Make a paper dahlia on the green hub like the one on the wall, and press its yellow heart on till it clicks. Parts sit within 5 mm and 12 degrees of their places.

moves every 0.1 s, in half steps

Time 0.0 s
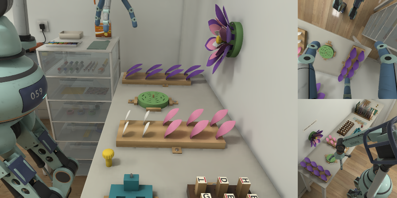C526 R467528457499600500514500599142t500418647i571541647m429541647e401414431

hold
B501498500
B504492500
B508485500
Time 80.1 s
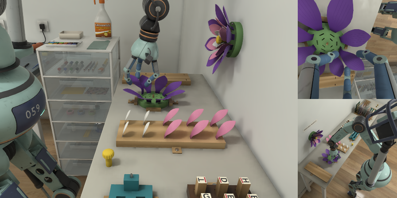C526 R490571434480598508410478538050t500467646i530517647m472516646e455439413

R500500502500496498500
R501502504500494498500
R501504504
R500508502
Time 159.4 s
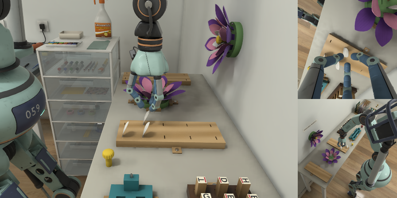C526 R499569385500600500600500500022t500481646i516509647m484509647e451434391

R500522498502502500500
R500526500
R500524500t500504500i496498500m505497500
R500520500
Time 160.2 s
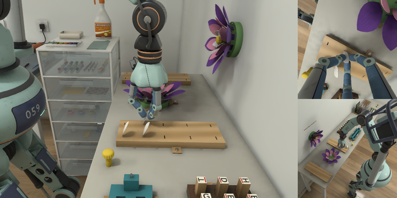C526 R499576385500600500600500499007t500488646i510506647m492505646e455438390

R500502500t500504500i495498500m504498500
Rt500504500i495498500m504498500
Rt500501500m501499499
R500498500t500502498i496498497m504497497
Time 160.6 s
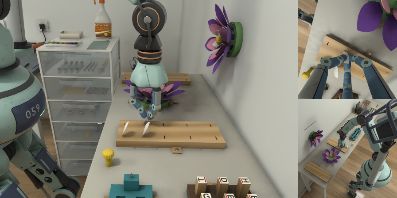C526 R499576385500600500600500499002t500489647i507505648m493504647e456438390

R500496500
R500494500t500504498i496497497m506497497
R500488500t500504499m505497498
R500472500
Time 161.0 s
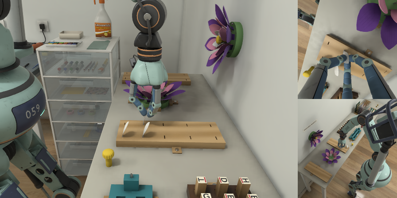C526 R499574385500600500600500499001t500490646i507504647m494504647e455437391

R500456500
R500438502500502500500
R499430506500506502500
R500442516500524502500
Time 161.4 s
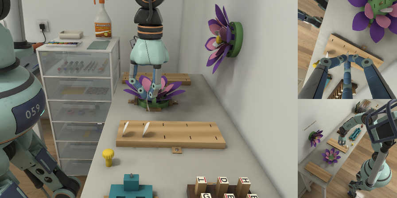C526 R499561386500600500600500495000t500490646i507504647m494503647e446430392

R502462528500546500500
R505476540500564500500
R505482550502576500500
R505490552502582500500
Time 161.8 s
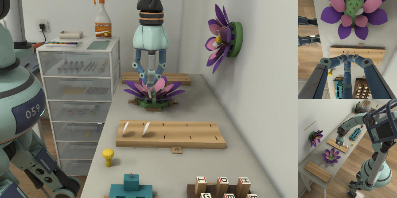C526 R500555396500600500580500440000t500490646i507504647m494503647e442427397

R505496550502584500500
R505498550502582502500
R505500552502582502500
R505500552500582500500
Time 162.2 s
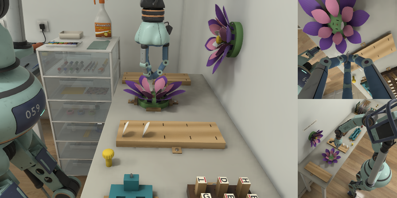C526 R501555406500600500538500407000t500490646i507504647m494503647e443428400

R505500552500584500500
R505502550502582500500
R505504550502584500500
R505506550502582500500
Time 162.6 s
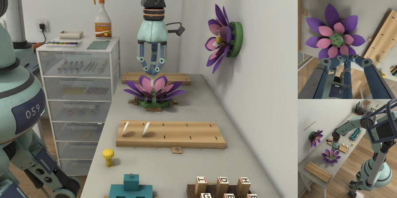C526 R502556417500600500476500403000t500490646i507504647m494503647e444429405

R503510552502582500500
R504518544500570500500
R503528536500558500500
R503542522502536500500
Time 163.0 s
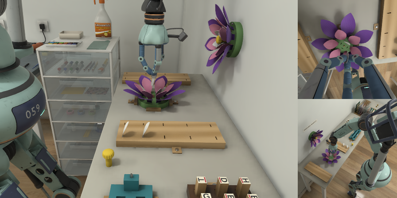C526 R503561426500600500433500426000t500490646i507504647m494503647e447431409

R501556510502516500500
R500550502
R500536500
R500518498
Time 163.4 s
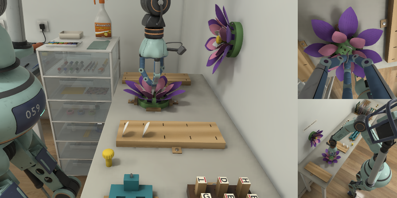C526 R503570427500600501431500428000t500490646i507504647m494503647e453437411

hold
R500500500
hold
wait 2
R498504500498502500500
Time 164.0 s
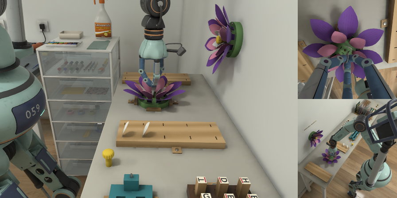C526 R503571427500600501431501428000t500490646i507504647m494503647e454437411

R494510499498502502500
R496512501
R498510498
R495506495
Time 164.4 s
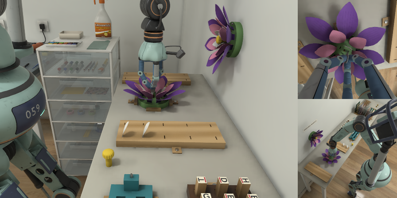C526 R502573426499600500430499428000t500490646i507504647m494503647e455438412

R490504489
R488504487
R489504489
R493508493
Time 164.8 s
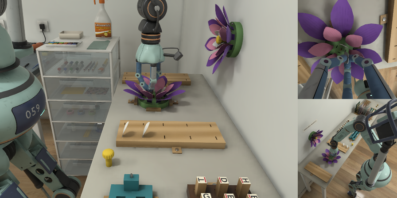C526 R500574424499600500430500429001t500490646i507504647m494504647e455438411

R497512496
R500512500
R500510500
R500506500
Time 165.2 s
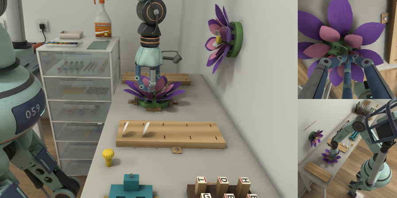C526 R499576424499600500430499428001t500490646i507504647m494504647e456439411

hold
hold
R500500500t500502499i496498498m504498498
Rt500501500i499499500m501499500
Rt500499500i501501500m499500500
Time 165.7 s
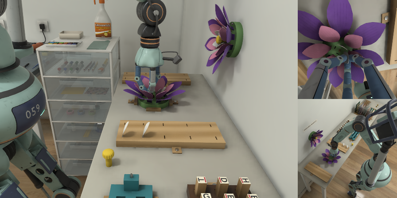C526 R499576424499600500430500429002t500490647i508504647m494504647e456439411

Rt500497500i503502500m497501500
Rt500495499i504502499m495503499
Rt500493499i506503499m492505499
Rt500497500m494503500
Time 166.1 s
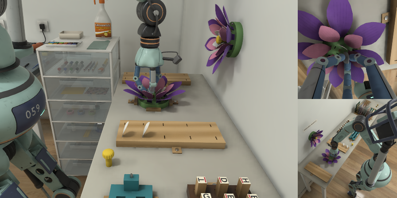C526 R499576424499600500430499429015t500483646i513507646m488507646e456439411

Ri503502500
hold
hold
R498496498
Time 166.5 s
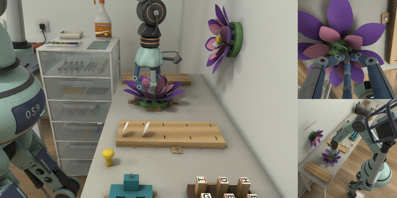C526 R499576424499600500430499428015t500484646i514508646m487508647e456439411

R493478495
R491462491
R492456489500496500500
R494456487500488500500t500497500i503502500m497502500
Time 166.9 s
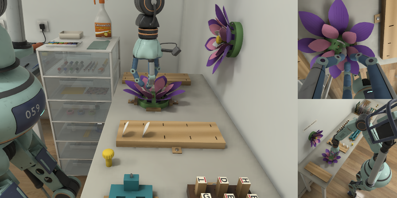C526 R498568422500600500432500427016t500484646i514508646m486508647e451434409

R495468476500468500500
R491482461500448500500
R489490447498434500500
R486494437498422500500
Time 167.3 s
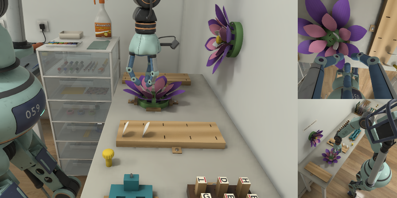C526 R496564412500600500468500405022t500481646i517510646m483510647e447430405

R485498435500416500500
R485498433500414500500
R485500433498416500500
R483500436498416500500
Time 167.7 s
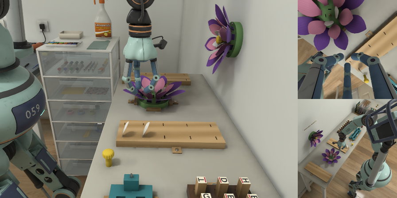C526 R492564398500600500531500405022t500481646i517510646m483510647e444429398

R485500435498416500500
R485500433498414500500
R485500435498416500500
R485500435498414500500
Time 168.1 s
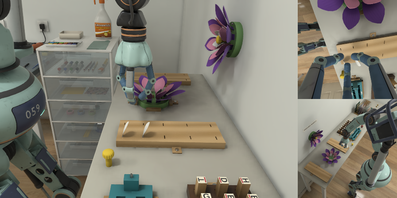C526 R489564383500600500582500442022t500481646i517510646m483510647e442428392

R485502435500416500500
R486504439500422502500
R487508451498436502500
R491512465498452500500
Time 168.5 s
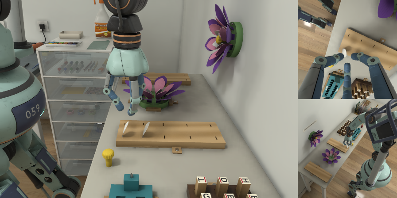C526 R486565372500600500600500492023t500481646i517510646m483510647e442428386

R495520480498474500500
R499526492498490500500
R500518500
hold
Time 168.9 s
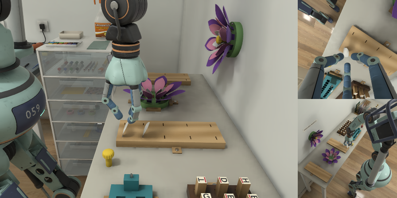C526 R486569370500600500600500500023t500481646i517510646m483510647e445431384

R500500500
hold
hold
hold
R500510502
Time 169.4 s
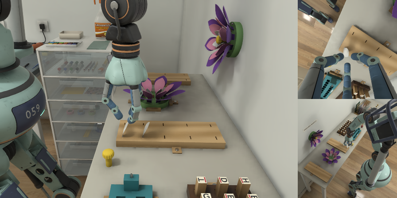C526 R486569370500600500600500500022t500481646i517510646m483510647e445431384

R500520502502500500500
R500526500
R502524498t500505500i497498500m505497500
R500520500
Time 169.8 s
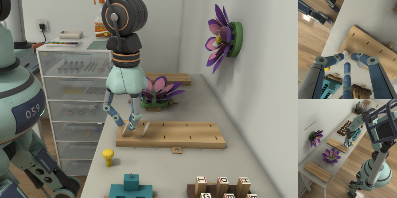C526 R486575370500600501600500500019t500483647i516509646m485509647e449434383

R500516500t500505500i496498500
R500510500t500505500i496498500m505497499
R500504500t500505500i496498500m505497499
Rt500505500i496498500m505497500
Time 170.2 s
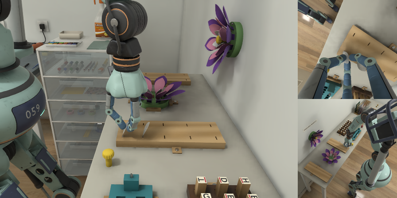C526 R486576370500600500600500500007t500489647i511507646m491505646e450435382

R500502500t500499500i496498500m504498500
Rt500499500i496498500m502499500
Ri496497500m499500499
R500498500i496497500
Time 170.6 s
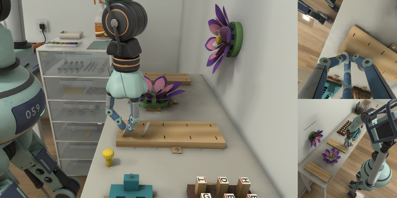C526 R486577370500600500600500500004t500488647i507504647m492505646e450435382

R500496500t500501500i497498500m501500500
R500492500t500504498i497498497m505497498
R500486500i498499497
R500472500t500504498i497498498
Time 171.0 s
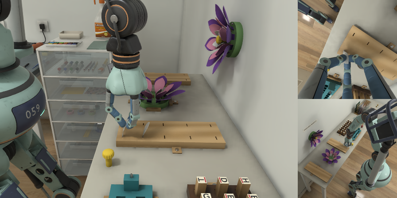C526 R486574370500600500600500500002t500489646i507504646m493504646e449434383

R500454500
R500436502500498500500
R501430506500494500500
R505440522500478500500
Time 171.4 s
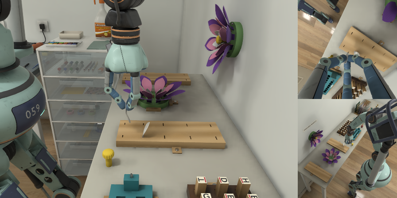C526 R486560371500600500600500504001t500490646i506503647m493504646e440427386

R511458539500458500500
R516474556500438500500
R519486568500424502500
R522494574498416502500
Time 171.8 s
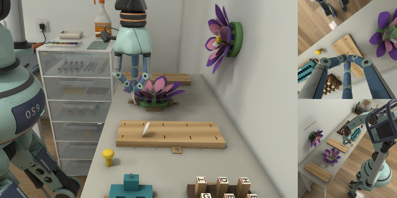C526 R490555384500600500586500552001t500490646i506503647m493504646e436424392

R520498576500416500500
R520500576500414500500
R520500576500414500500
R522500576502416500500
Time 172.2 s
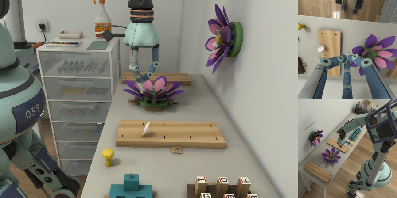C526 R494555401500600499536501593001t500490646i506503647m493504646e438425398

R522500576502416500500
R520500574500414500500
R520502576500414500500
R520504574500416500500
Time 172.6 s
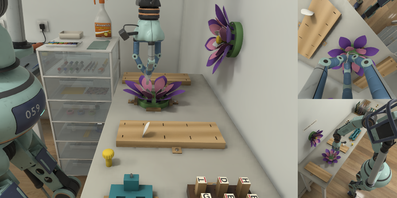C526 R499555417500600499472501596001t500490646i506503647m493504646e442427405

R520508572500418500500
R518518562502430500500
R515528549502446500500
R508544527500468498500
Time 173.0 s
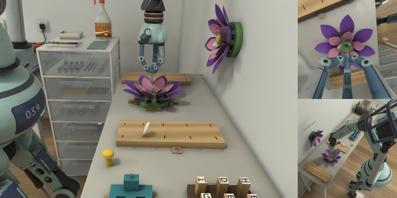C526 R502560430500600499430501572001t500490646i506503647m493504646e447431411

R503556510500488498500
R500552502
R500540500502500500500
R500520500
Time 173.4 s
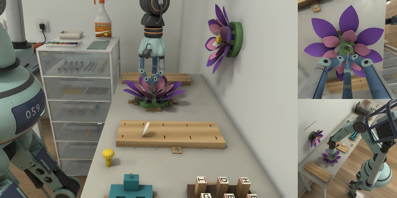C526 R502570430500600499428500570001t500490646i506503647m493504646e453437413

hold
R500500500
hold
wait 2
R498504498500502500500
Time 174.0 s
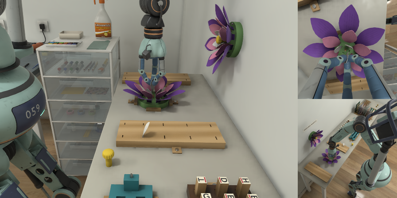C526 R503571430500600500428501570001t500490646i506503647m493504646e454437413

R496510499500504500500
R498512500500504500500
R498510500
R493506505
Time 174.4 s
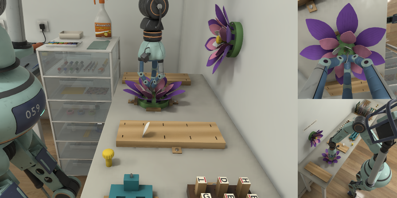C526 R502573430500600500430501571001t500490646i506503647m493504646e455438414

R487502512
R486502514
R487504512
R493508509
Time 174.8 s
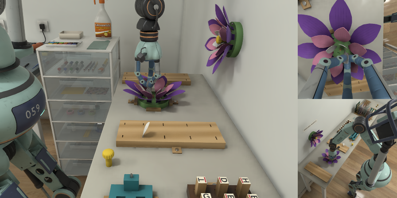C526 R499574433501600499430501571001t500490646i507503647m493504646e454438415

R499512504
R500514500
R500512500
hold
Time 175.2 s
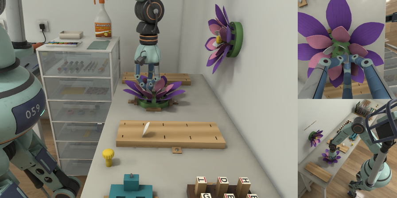C526 R499576433500600500430501571001t500490646i507504647m493504646e455440416

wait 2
Rt500501499i498499499m502499499
Rt500501500i499500500m501500500
Rt500498500i502501500m498501500
Rt500496500i504502500m496502500
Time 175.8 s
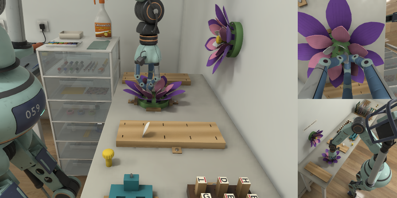C526 R499576433500600500430501571003t500489647i507504647m493505647e456440416

Rt500494500i507504500m494503500
Rt500496500
Rt500499500
Rm498501500
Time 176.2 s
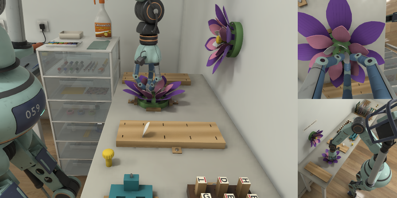C526 R499576433500600500430501571015t500484646i513507647m487507647e456440416

hold
R500498500
R496488503
R491470507i501501500
